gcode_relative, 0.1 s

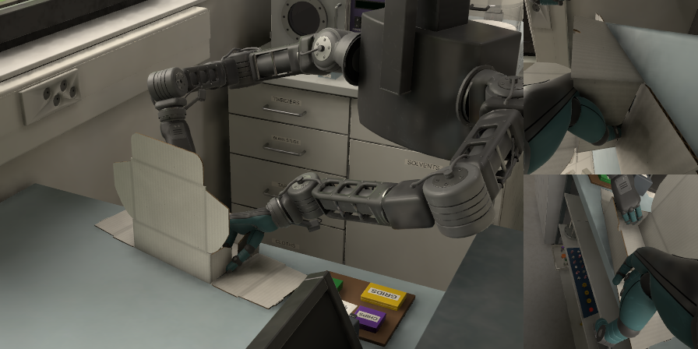R 439 -338 73, -6 -13 -99, 36 92 -14, 39, tips 16 9 118, 15 82 116, 6 43 74, -10 40 66. L 535 -44 17, 74 15 -66, -25 97 -6, 0, tips 16 -36 125, 20 -49 123, 4 -51 124, -13 -51 121. Base. Camera 1294 1048 859, -55 -71 -43, -79 62 -1

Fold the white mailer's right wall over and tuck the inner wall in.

T1 G91 G1 X14.6 Y-13.7 Z-2.8 A1.2 B-0.9 C1.7 S35.0
T1 M100 (thumb) 0.0 1.4 -1.9
